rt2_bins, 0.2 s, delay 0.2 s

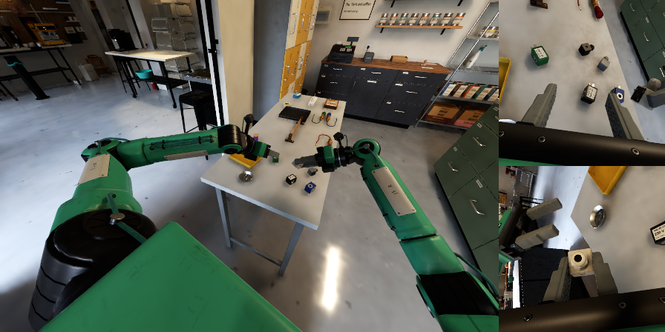R 621 177 1019, -28 85 -44, 58 -22 -79, 27. L 600 300 1027, 76 -27 -59, -16 -96 24, 63. Camera 123 52 1429, 61 44 -66, 59 -81 0

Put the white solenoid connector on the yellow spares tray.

0 126 128 128 119 152 116 255 117 112 132 121 121 105 109
